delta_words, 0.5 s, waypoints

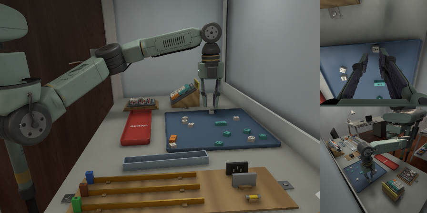R 173 236 808, 0 100 0, 100 0 -9, 25. Base. Camera 288, -2 29 96, 100 6 0

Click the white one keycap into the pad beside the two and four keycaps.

R right 6 down 4 away 2 tipright 1 B500500500
